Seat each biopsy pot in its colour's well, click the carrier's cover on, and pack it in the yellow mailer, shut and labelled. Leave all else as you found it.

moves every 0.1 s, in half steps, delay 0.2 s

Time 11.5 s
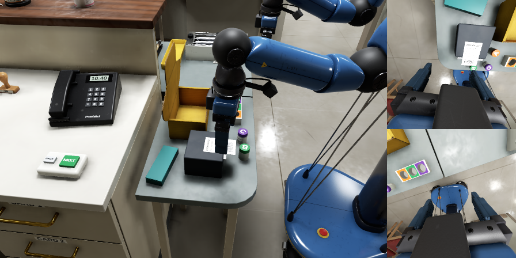C541 R565620493500600500525500597094e640586498 L521621380500600500525500597094e598581390

hold
B502502500
B508508499
B515516498
B522523498
B528528498
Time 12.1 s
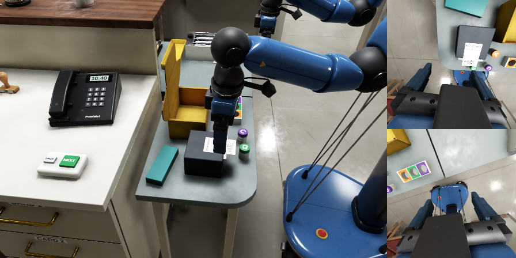C541 R563619493499600500525500597094e639586497 L519621379500600500525500597094e596581389

B531532497
B532533496
B530531497
B527528497
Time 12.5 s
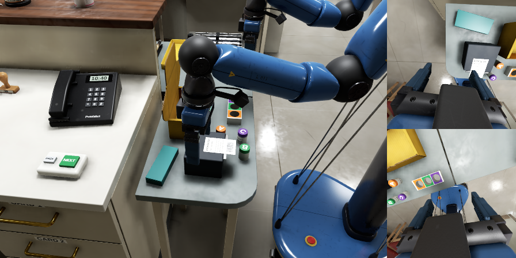C541 R547620483500600500526500597094e625586489 L502622371500600500526500597094e582581381

B523523498
B517517498
B510510499
hold
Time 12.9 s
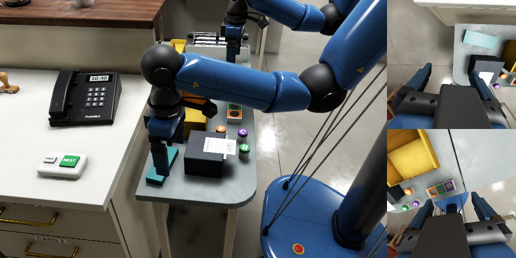C541 R533620476500600500527500596094e611586480 L487622363500600500526500596094e566581373

hold
L507494503
hold
hold
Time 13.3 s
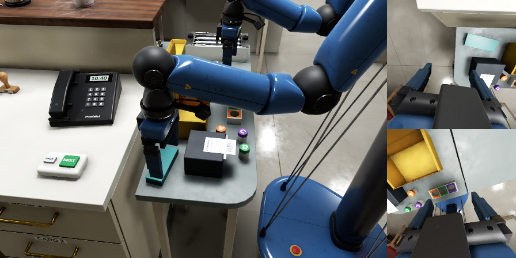C541 R532620475500600500527500596094e608586478 L486622363500600500527500596094e563581371

hold
hold
hold
hold
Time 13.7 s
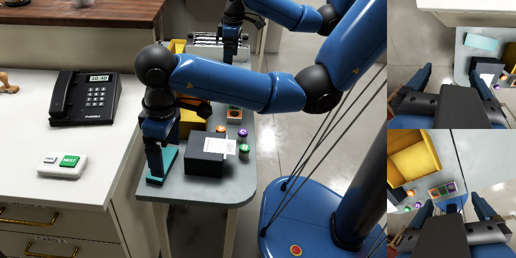C541 R532620475500600500527500596094e608586478 L485622363500600500527500596094e563581371

hold
R506500521503500504500 L510498508500500502460
R511500545503500507500 L520502517501500504500
R515500568506500511500 L538512529501500506500
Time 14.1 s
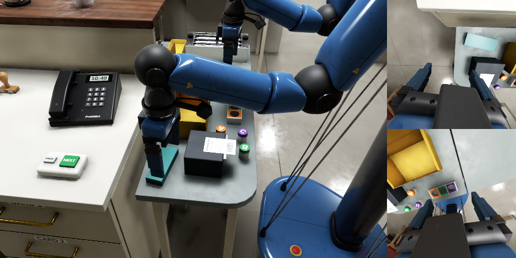C541 R532620477499600501527500596094e609586478 L487621363500600500527500596094e564581371

R518500582511500514500 L555520542501500506500
R520500571511500512500 L568528554501502506500
R517498554507500507500 L575532559503502506500
R509498535 L577534560503500506500
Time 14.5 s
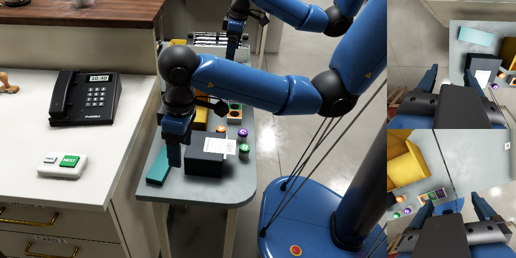C541 R535620491491599506527497596094e615588480 L495625370496600501527500596058e573585373

R503498518 L575536559501500504500
R500500508502500500500 L572536557501500504500
R500500502 L575536559503500506500
L577538560503502506500
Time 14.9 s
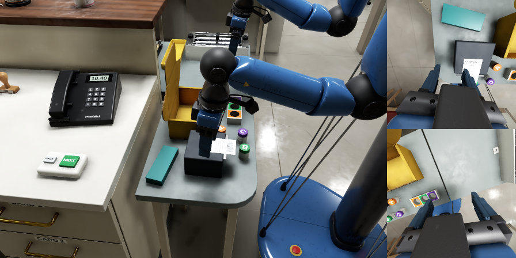C541 R537620497489599508527495596094e618588481 L512632384492600501527501596054e593588376

L577538558503502506500
L574536557503500506500
L568536554503500506500
L553534541503502504500
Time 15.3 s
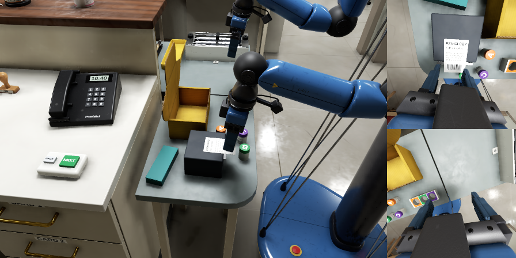C541 R537620497489599509527495596094e618588481 L531641398487599503528501596054e614588370

L534530528503502504500
L517524515
L505516505500500502500
L500508502
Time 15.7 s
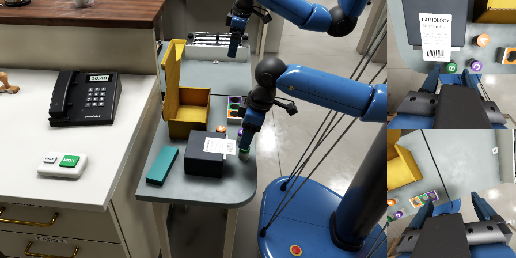C541 R537620497489599509527495596094e618588481 L539648405484599504528500596054e619586365

hold
L500500500
hold
L500502500
L500516498
L500528498502500500500
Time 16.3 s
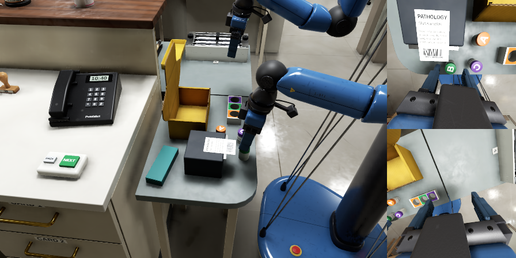C541 R537620497489599509527495596094e618588481 L539649405483599504528501596054e619586365

L500532498
L500528500
L500520500
L500512500
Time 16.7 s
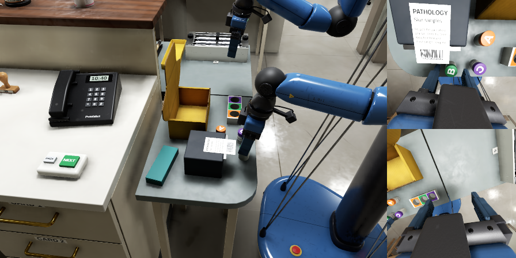C541 R537620497489599509527495596094e618588481 L539655405484599505528500596054e619586366

hold
hold
L500500500500500502475
hold
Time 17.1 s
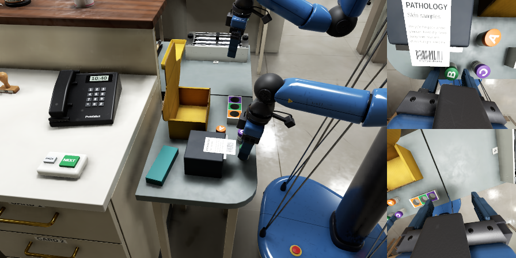C541 R537620497489599509527495596094e618588481 L539658405484599505528500596054e619586366

hold
hold
hold
L500500500500500498496
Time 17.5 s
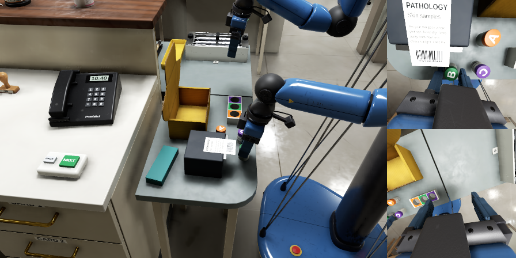C541 R537620497489599509527495596094e618588481 L539658405483598505528500596032e619586365

hold
hold
L500496500
L500476502
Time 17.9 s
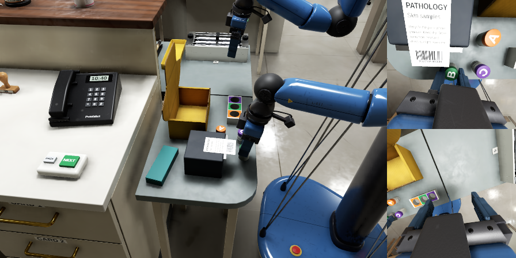C541 R537620497489599509527495596094e618588481 L539658405484599505528500596031e619586366

L500454510
L499442529500500502500
L498438551
L497450576502500502500
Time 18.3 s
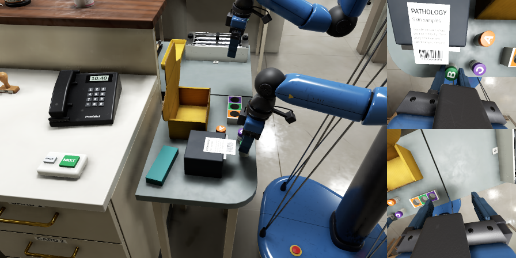C541 R537620497489599509527495596094e618588481 L539651406483598505528500596031e618586365

L496466593
L495478601
L496484603
L496492605
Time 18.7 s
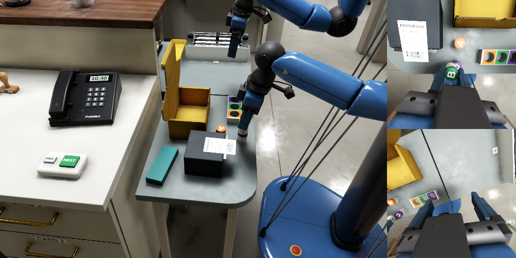C541 R537620497489599509527494596094e618588481 L538642421482598506528499596031e610588367

L498496604
L499500600
L498506594
L498510574500500498500
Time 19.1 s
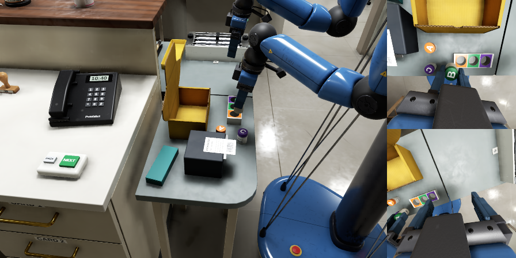C541 R537620497489599509527494596094e618588481 L537640444482598506528500596031e598589378

L500514551
L501516524
L501514506
L500508500500500500500
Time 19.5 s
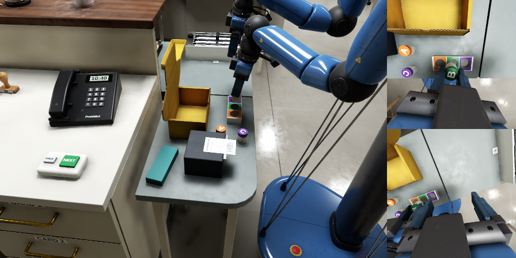C541 R537620498489599509527495596094e618588481 L537643461483598505528500596031e590587391

hold
hold
hold
L500516498
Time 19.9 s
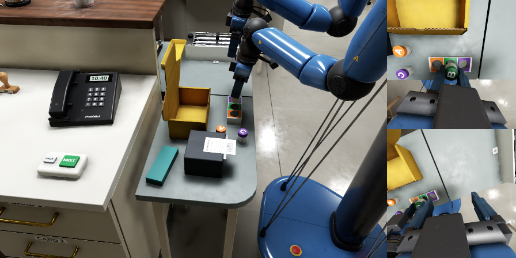C541 R537620497489599509527494596094e618588481 L537644461483598505528500596031e590587391

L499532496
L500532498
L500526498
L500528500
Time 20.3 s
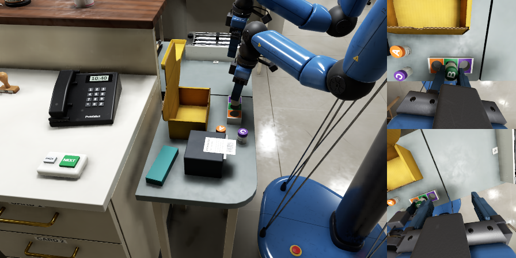C541 R537620497489599509527495596094e618588481 L537648461483598505528500596031e590587391

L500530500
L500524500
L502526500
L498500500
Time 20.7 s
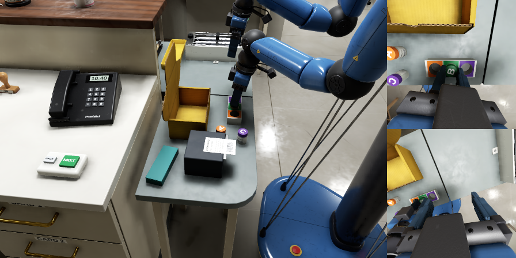C541 R537619497489599509527495596094e618588481 L537653461483598505528500596028e590587391

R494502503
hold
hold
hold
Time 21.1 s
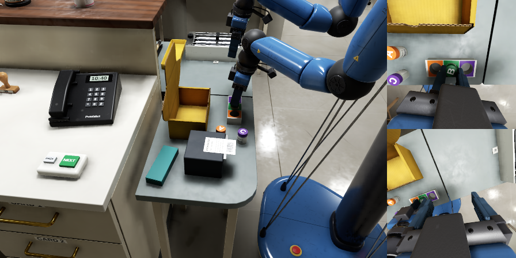C541 R537620497489599509527495596094e618588481 L537653461483598505528500596027e590587392

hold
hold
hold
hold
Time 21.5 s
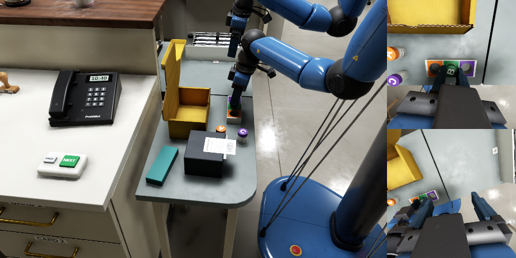C541 R537619497489599509527495596094e618588481 L537653461483598505528500596027e590587392

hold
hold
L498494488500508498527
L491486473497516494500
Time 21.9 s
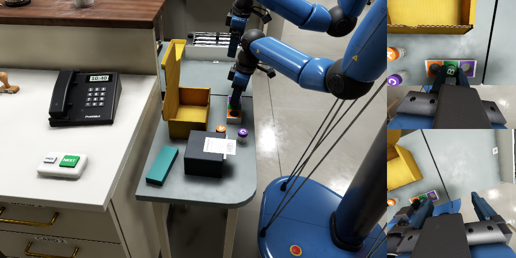C541 R537620497489599509527495596094e618588481 L537653461483598505528500596027e590587392

L479480453495526493500
L471480434494534491500
L468482419494536489500
L464486411494536489500
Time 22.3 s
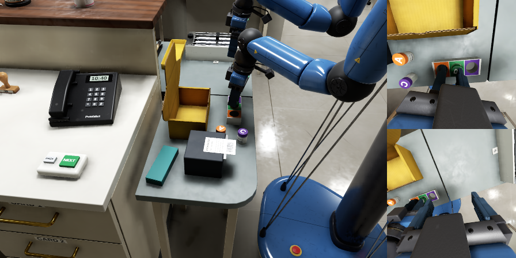C541 R537620497489599509527495596094e618588481 L533650454488599505542501591038e590587387

L464492411492532491500
L466496419493528493500
L473504436495522493500
L483510456497516494500
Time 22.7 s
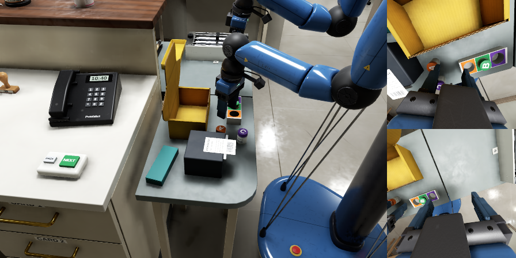C541 R537620497489599509527495596094e618588481 L527647437496600503562500579054e590588384

L491512477498510498500
L497512493498506500500
L500508500
hold
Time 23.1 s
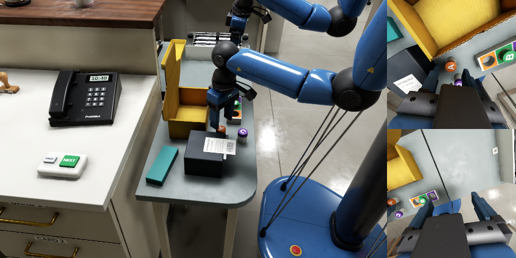C541 R537620497489599509527495596094e618588481 L522649426500600501572500569054e589588382

hold
L500500500
L500502500
L500516500
